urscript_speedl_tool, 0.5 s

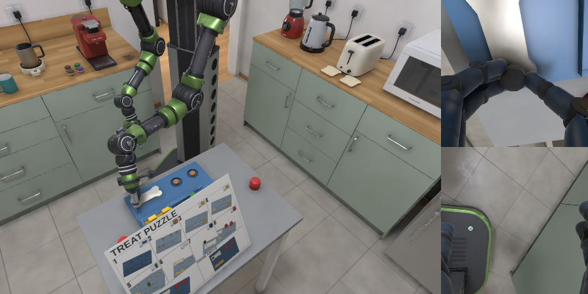R -466 1105 1116, -33 92 -20, -93 -29 21, 126, tips 0 -75 146, 12 74 147, -12 74 147. L -282 910 615, 0 100 2, 32 2 -95, 17, tips 0 18 145, 12 -16 146, -12 -16 146. Base. Camera 1826, 3 71 70, 100 -4 0

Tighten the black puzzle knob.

speedl(in_tool([0.000, 0.000, 0.000, 0.00, 0.00, 0.00]), a=5) # right
rq_move(0) # right
set_thumb([0.000, 0.000, 0.000]) # right
set_index([0.000, 0.000, 0.000]) # right
set_middle([0.000, 0.000, 0.000]) # right
speedl(in_tool([-0.002, 0.001, 0.001, 0.00, 0.00, 0.52]), a=5) # left
rq_move(215) # left
set_thumb([0.000, 0.037, 0.014]) # left
set_index([0.000, -0.031, 0.012]) # left
set_middle([0.000, -0.031, 0.010]) # left
set_base([0.000, 0.000, 0.000])
